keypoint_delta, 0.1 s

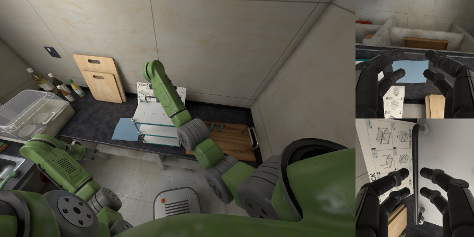R -89 526 538, 4 94 35, -10 35 -93, 16, tips 19 -16 147, 18 16 147, -18 16 147, -18 -16 147. L -485 653 220, 2 97 23, -99 -1 11, 32, tips 18 24 146, 18 -24 147, -18 -24 146, -18 24 146. Base. Camera 899, 0 81 58, 100 0 0

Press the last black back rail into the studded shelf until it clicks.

R491488531493522451492506438t500500500i500499500m500499500r500500500 L500500500495500501504501500t500500500i500500500m500500500r500499500 B500500500
